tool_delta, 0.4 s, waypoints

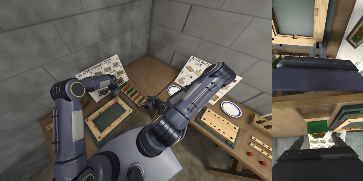R 70 683 391, -58 57 58, -71 0 -71, 98. L -184 707 447, 0 100 1, -71 0 71, 9. Base. Camera 768, 0 81 58, 100 0 0

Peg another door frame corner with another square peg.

R500500500 L499500505501499500491 B500500500
